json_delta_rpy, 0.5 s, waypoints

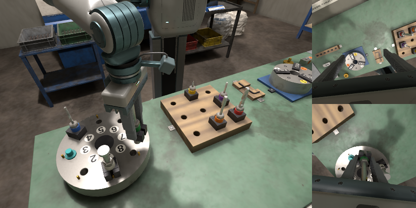R 727 -297 121, -1 0 -100, 89 -45 -1, 40. L 638 348 315, 0 0 -100, 0 -100 0, 128. Camera 1037 -289 481, -73 12 -67, 19 98 -3

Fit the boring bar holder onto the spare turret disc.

{"right": {"position": {"x": 9.9, "y": -19.4, "z": -22.5}, "rotation": {"roll": -0.1, "pitch": -0.4, "yaw": -5.4}, "grip": 0.23}, "left": {"position": {"x": -0.3, "y": -0.1, "z": 0.3}}}
